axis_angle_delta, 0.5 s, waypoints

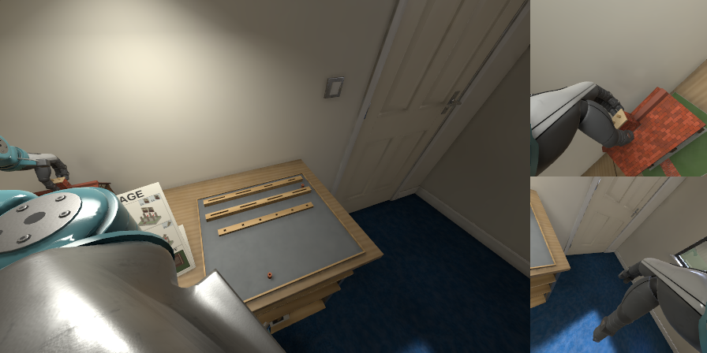R 429 -200 308, 0 0 -100, 100 0 0, 96, tips 15 -12 123, 21 106 124, 4 106 125. L -36 850 208, -11 7 -99, -45 -89 -1, 40, tips 15 -19 124, 21 -74 125, 4 -74 126. Base. Head 43 41. Camera 108 57 618, 55 51 -66, 68 -73 0

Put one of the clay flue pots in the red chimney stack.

left position: 0.0 0.0 3.7; gripper: 4.0; thumb: 0.0 0.1 0.0; index: 0.0 0.0 0.0; middle: 0.0 0.0 0.0
base: 0.0 0.0 0.0
head: -0.1 0.0
